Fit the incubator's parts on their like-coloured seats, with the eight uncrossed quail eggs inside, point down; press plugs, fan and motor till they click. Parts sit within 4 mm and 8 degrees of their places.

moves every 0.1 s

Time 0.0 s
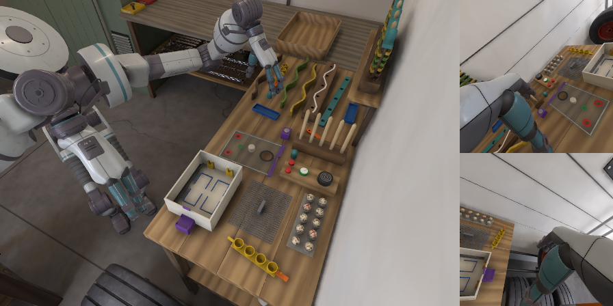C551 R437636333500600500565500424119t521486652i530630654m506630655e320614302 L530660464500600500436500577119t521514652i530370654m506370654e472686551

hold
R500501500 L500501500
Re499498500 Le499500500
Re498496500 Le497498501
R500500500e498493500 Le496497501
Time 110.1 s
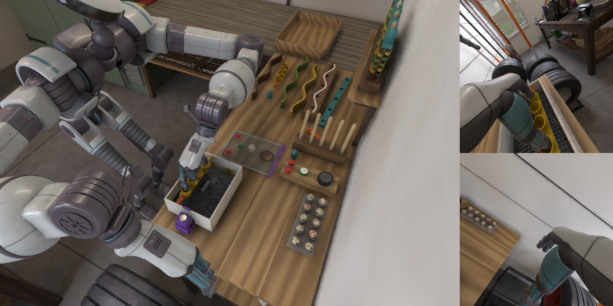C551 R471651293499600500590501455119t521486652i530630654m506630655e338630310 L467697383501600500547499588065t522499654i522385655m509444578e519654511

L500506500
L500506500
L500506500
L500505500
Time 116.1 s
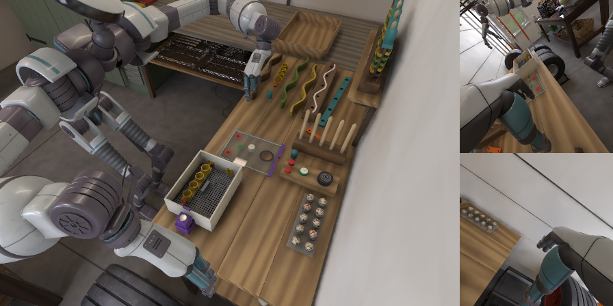C551 R471651293499600500590501455119t521486652i530630654m506630655e338630310 L527689494509599495544501590071t522504653i522381655m509446593e481644613

L529504549501500498500
L529505549
L529504549500499499500
L529505549500499499500
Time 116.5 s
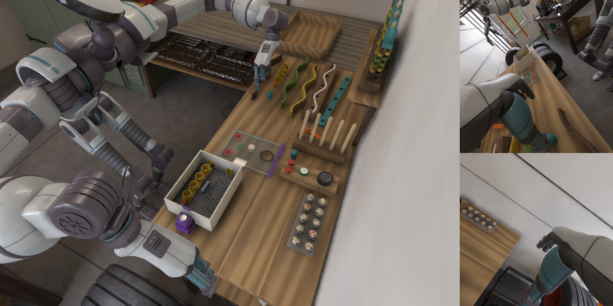C551 R471651293499600500590501455119t521486652i530630654m506630655e338630310 L538691511511599495543500590071t522504653i522381655m509446593e473642619

L529506549500499498500
L529506549
L529506549
L529507549500500499500
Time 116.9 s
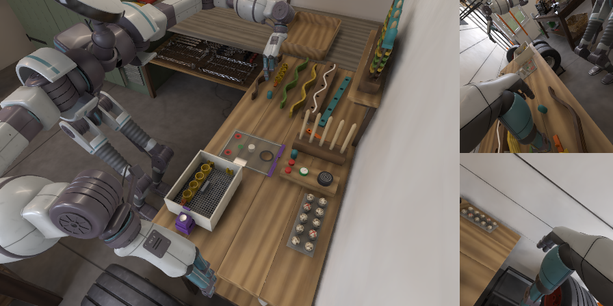C551 R471651293499600500590501455119t521486652i530630654m506630655e338630310 L551693534512599494543500590071t522504653i522380655m509446593e468641622

L528509549500500498500
L528510549
L528511548501499498500
L526513544
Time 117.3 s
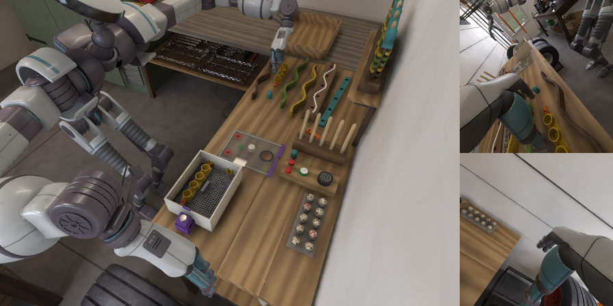C551 R471651293499600500590501455119t521486652i530630654m506630655e338630310 L563698554515599493542500591071t522504653i522381655m509446593e468641623

L523515537500499498500e505501498
L516515526e505499498
L509512515
L504509507
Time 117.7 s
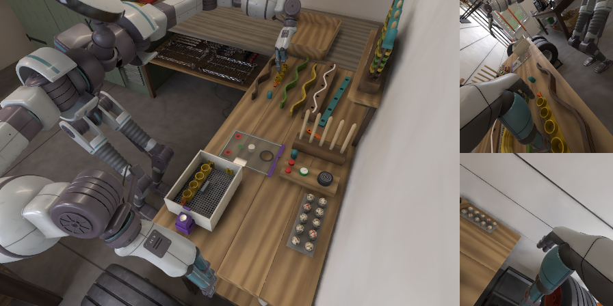C551 R471651293499600500590501455119t521486652i530630654m506630655e338630310 L569703564516598492542500591071t522504653i522380655m509446593e470641621

L501506502
hold
hold
hold
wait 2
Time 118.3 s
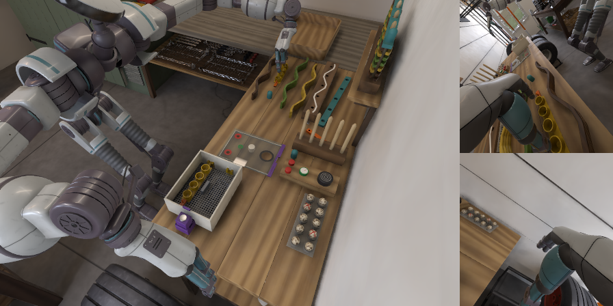C551 R471651293499600500590501455119t521486652i530630654m506630655e338630310 L569704565516598493542500591071t522504653i522380655m509446593e470641621

L500508500
L500516500
L500521500
L501520500500499499500
